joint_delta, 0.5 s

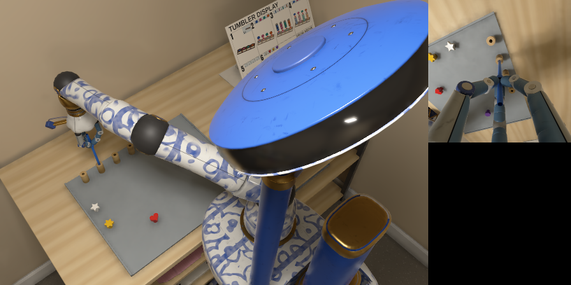R joints -43 59 -46 53 39 80 59, 619 250 1022, 0 1 -100, 61 -79 0, 4, tips 0 -10 147, 9 6 146, -8 4 147. Torso joints 593. Base. Camera -294 468 2084, 48 -38 -79, -64 -77 -2

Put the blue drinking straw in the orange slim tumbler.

R507486498474491533510518t500523485i473484478m528484477
